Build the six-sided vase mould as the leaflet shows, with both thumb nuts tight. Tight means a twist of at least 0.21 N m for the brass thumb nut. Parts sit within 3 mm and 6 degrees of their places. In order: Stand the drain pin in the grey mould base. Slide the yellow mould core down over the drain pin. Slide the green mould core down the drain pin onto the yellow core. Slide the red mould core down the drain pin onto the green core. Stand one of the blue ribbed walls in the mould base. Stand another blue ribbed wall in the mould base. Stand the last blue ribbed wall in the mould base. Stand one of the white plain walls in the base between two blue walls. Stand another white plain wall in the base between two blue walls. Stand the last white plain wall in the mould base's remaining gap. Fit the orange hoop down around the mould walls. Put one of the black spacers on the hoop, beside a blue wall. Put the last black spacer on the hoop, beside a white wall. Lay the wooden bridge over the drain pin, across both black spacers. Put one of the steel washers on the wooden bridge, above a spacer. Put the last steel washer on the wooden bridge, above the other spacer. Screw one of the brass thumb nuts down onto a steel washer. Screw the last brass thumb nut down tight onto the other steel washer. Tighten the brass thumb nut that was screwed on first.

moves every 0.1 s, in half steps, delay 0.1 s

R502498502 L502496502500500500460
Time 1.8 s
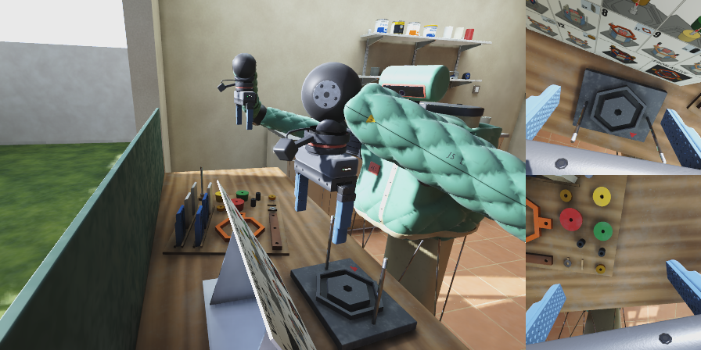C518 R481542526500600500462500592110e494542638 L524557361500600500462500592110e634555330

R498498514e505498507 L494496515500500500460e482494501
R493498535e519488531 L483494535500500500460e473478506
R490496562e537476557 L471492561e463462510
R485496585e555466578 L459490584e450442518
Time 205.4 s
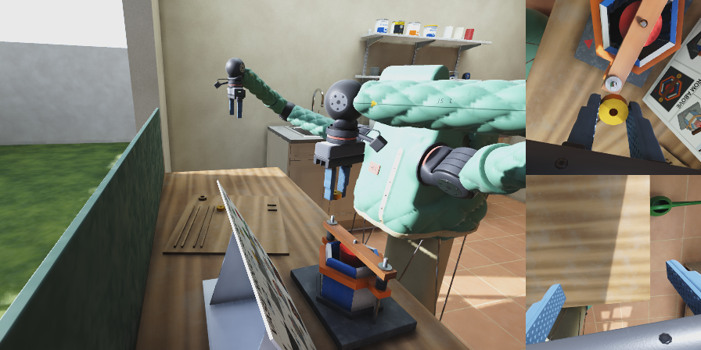C518 R466542600500600500462500592110e538543687 L542562405501600500415500448029e651508339

L504514499
L504530499
L502538500500500502500
L502536500
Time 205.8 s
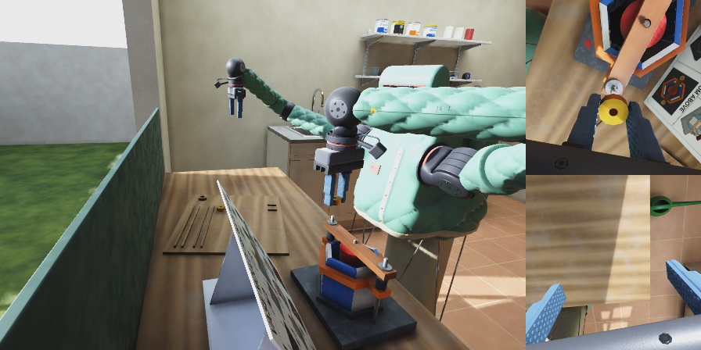C518 R467542600500600500462500592110e538543687 L542569405500600500415500448029e650510338

L504526499
L504514499
L504510499
L502508500
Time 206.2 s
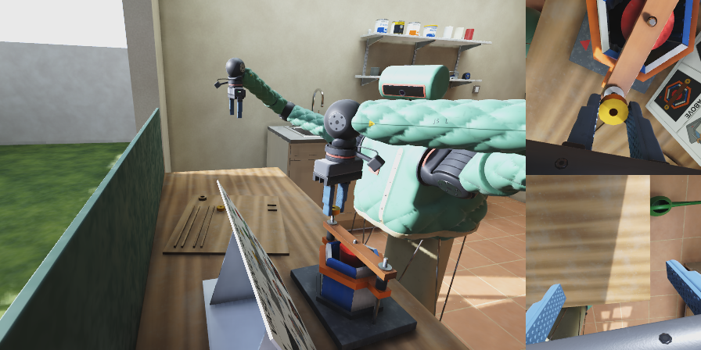C518 R467542600500600500462500592110e539543687 L543573405500600500415500448029e650512338

L502508500e488496502
L504510497e488496504
L504512497
L502512500
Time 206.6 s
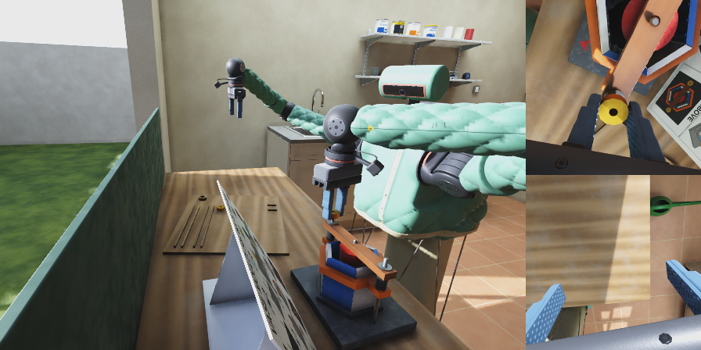C518 R467542600500600500462500592110e539543687 L543576405500600500415500448029e650512338

L502506500
hold
hold
L504500499500546500500
L504500499500592500500e487518494
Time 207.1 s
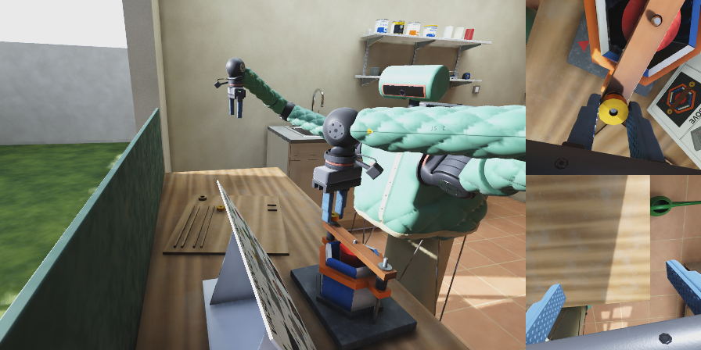C518 R467542600500600500462500592110e538543687 L543576405500600500408500460029e649514337

L502500500500608500500
L502500500500608500500e487518494
L502500500500610500500
L502500500500612500500e487518494
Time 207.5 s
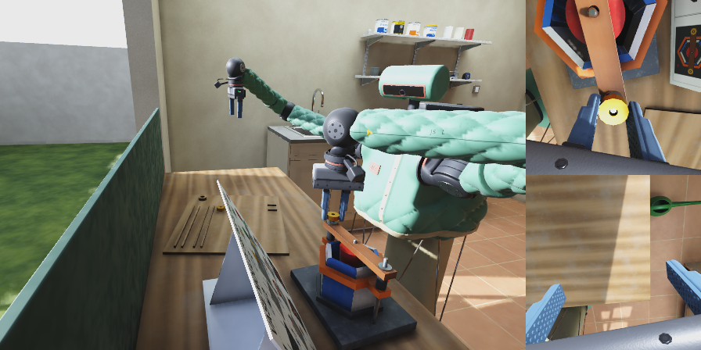C518 R467542600500600500462500592110e538543687 L543576405500600500405500531029e648518336

L502500500500608500500
L502500500500608500500e487516496
L502500500500608500500
L502500500500610500500e487514496
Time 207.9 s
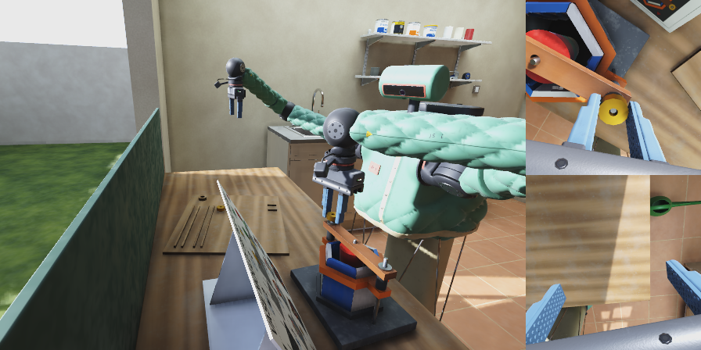C518 R467542600500600500462500592110e538543687 L543577405500600500458500591029e648522334

L502500500500610500500
L502500500500608500500e487516496
L502500500500610500500
L502500500500608500500e488512498
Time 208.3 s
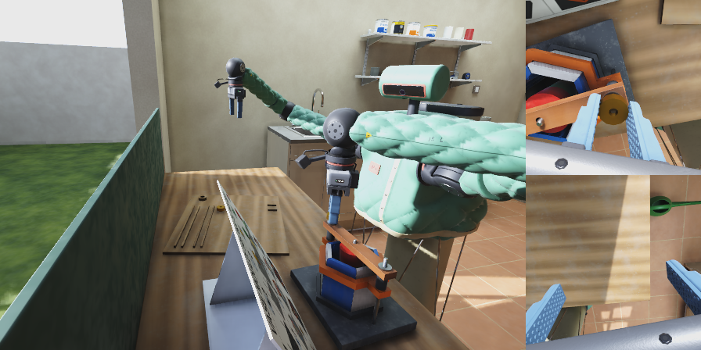C518 R467542600500600500462500592110e539543687 L543577405500600500547500588029e647525333

L502500500500612500500
L502500500500608500500e488512498
L502500500500610500500
L502500500500612500500e488514498
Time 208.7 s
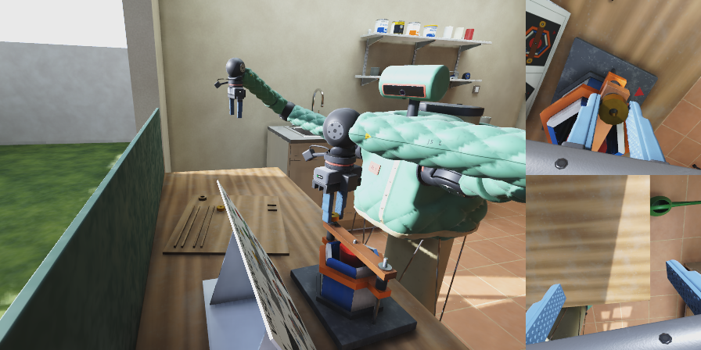C518 R467542600500600500462500592110e539543687 L543577405500600500594500534029e646528333

L502500502500610500500
L502500502500610500500e488512498
L502500502500610500500
L502500502500610500500e488514498
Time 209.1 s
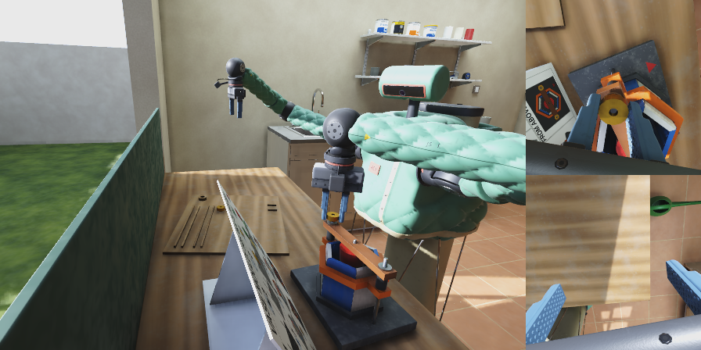C518 R467542600500600500462500592110e538543687 L543577405500600500583500445029e645531332

L504500499500610500500
L504500499500610500500e491514497
L504500499500608500500
L502500500500606500500e489510498
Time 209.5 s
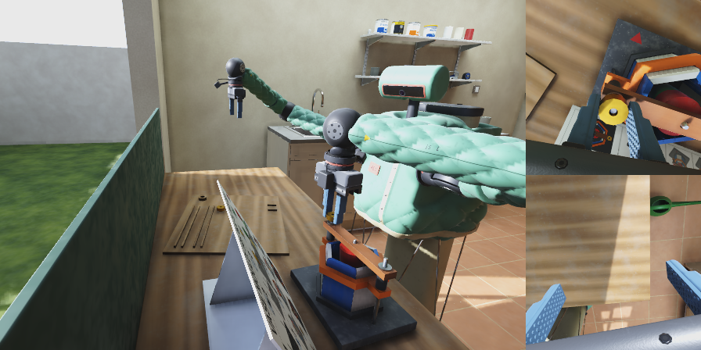C518 R467542600500600500462500592110e539543687 L543577405500600500525500403029e645534331

L502500500500592500500
L502500500500574500500
L504500499500544500500
hold
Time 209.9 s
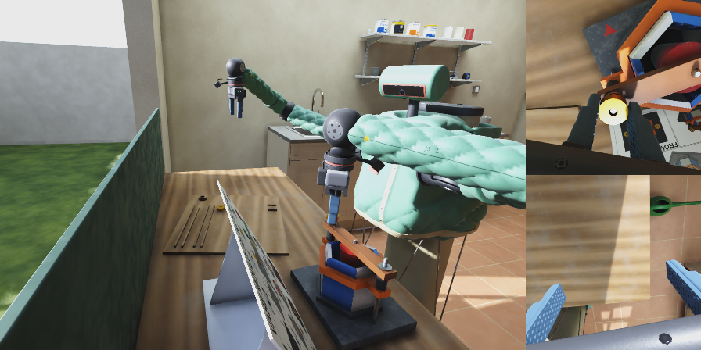C518 R467542600500600500462500592110e539543687 L543577405500600500462500407029e644536331

hold
hold
L504500499500500500514
L504500499500500500508
L504500499500498500500
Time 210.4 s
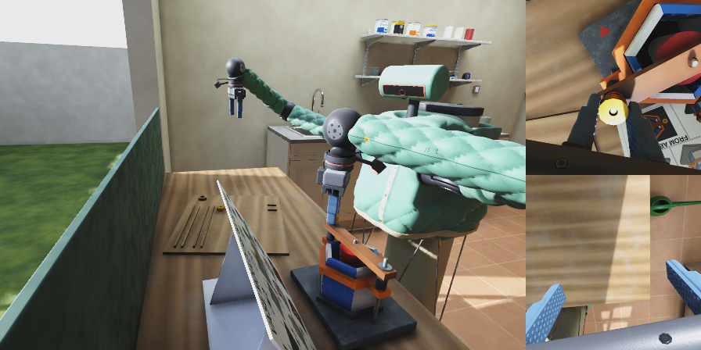C518 R467542600500600500462500592110e539543687 L543577405500600500460500408035e644536331

hold
L502498500500474500500e492490503
L502498500500432500500
L502496500500404500500e494488503
